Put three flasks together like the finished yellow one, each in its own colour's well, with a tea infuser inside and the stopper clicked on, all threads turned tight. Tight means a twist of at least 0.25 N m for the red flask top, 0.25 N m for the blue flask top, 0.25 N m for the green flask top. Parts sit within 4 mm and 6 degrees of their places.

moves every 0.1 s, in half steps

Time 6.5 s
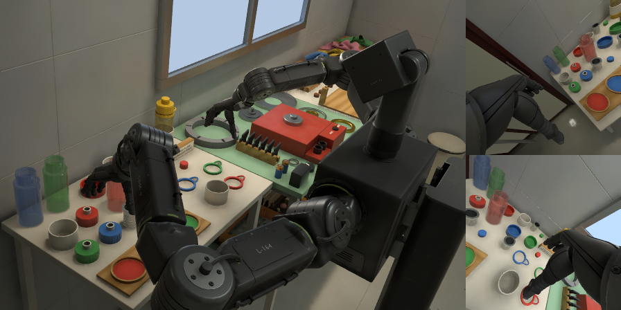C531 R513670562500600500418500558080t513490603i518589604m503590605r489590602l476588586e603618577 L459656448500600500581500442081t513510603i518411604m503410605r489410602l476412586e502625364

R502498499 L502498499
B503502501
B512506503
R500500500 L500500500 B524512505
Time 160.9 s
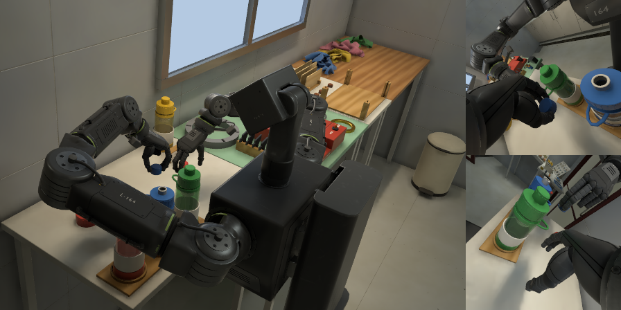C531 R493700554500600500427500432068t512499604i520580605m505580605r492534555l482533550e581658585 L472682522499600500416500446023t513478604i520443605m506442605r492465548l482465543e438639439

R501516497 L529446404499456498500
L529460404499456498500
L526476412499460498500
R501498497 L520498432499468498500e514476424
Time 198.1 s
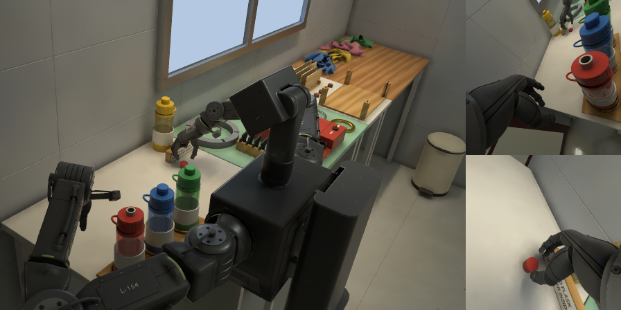C531 R487724608500600500401500486037t513514604i520564605m505564605r491534556l482533550e576659586 L438685465500600500526500404038t513481604i520413605m505448605r491466555l482467550e451659370

R498498496 Lt500497500m500505500
Lt500497500m500505500
R501498497 Lt500497500m500505500
Lt500497500m500505500
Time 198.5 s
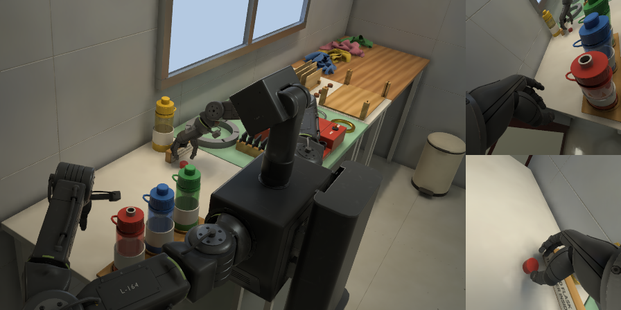C531 R487724608500600500401500486037t513514604i520564605m505564605r491534556l482533550e575659586 L438685465500600500526500404032t513478605i520413605m505454606r491466555l482467550e451659370

Lt500497500m500505500
Lt500497500
Lt500497500
Lt499497500
Lt499497500
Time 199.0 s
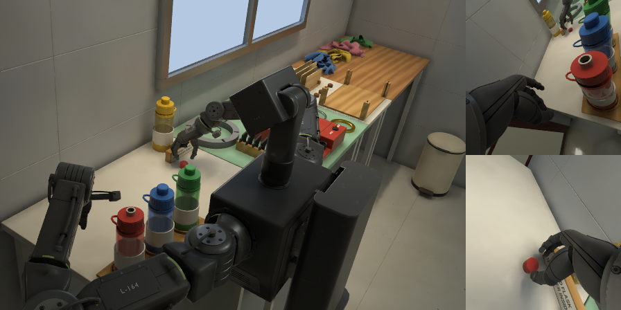C531 R487724608500600500401500486037t513514604i520564605m505564605r491534556l482533550e576659586 L438685465500600500526500404026t513474605i520413605m505458606r491466555l482467550e451659370

Lt500497500
Lt500496500
Lt500496500
Lt500496500
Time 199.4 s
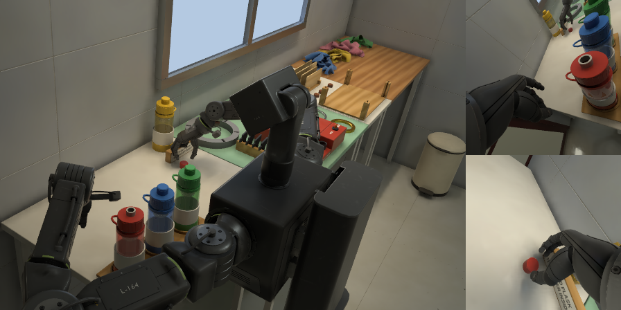C531 R487724608500600500401500486037t513514604i520564605m505564605r491534556l482533550e576659586 L438685465500600500526500404021t513469605i520413605m505458606r491466555l482467550e451659370

Lt500496500
Lt500496500
Lt500496500
Lt500498499i500504501m500502499
Lt501493497i500507502m500504498r500500499l501500499
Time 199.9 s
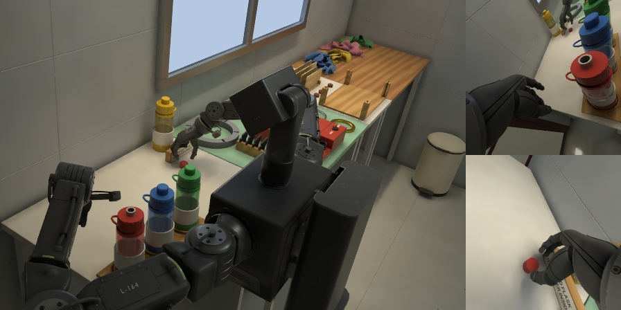C531 R487724608500600500401500486037t513514604i520564605m505564605r491534556l482533550e576659586 L438685465500600500526500404017t513465605i520414605m505458606r491466555l482467550e451659370

Lt500498500i500503501m500501500r500500501l501500500
R502512499 Li500504500
R502526499 Li500502499l500500501
R502534499 Li500502499m500501499
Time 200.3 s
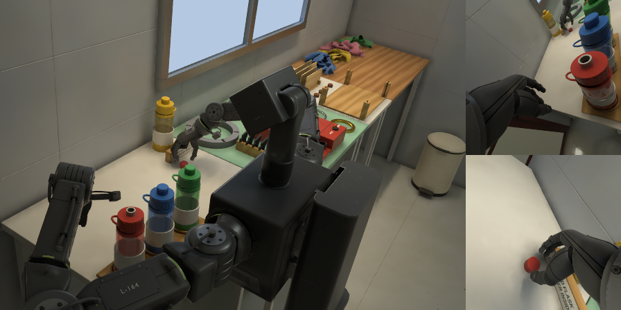C531 R487726608500600500401500486037t513514604i520564605m505564605r491534556l482533550e575659586 L438685464500600500526500404013t513464605i520420606m505458606r492466556l482467550e451659370

R502532499t500501500i500499500m500499500 Li500503499
R504524498t500507500i500493500m500494500 Li500504500
Rt500512500i500489500m500489500 Li500505500
R501504497t500506500i500494500m500494500 Li500506500
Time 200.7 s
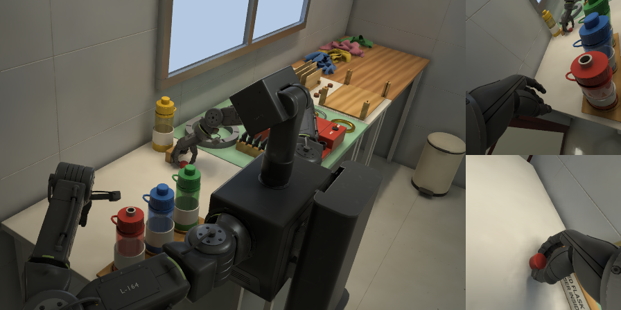C531 R487731608500600500401500486026t513520604i520559605m505559605r491534556l482533550e574661586 L438685465500600500526500404011t513464605i520425605m505458606r491466556l482467550e451659370

Rt500504499i500499499m500499499r500500499 Li500505500
Rt501512497i499497499m500498499r500500497l500500498 Li500505500
Rt502517495i499494498m500495498 Li500505500
R500484496i499493498m500494498l500500498 Li500505500
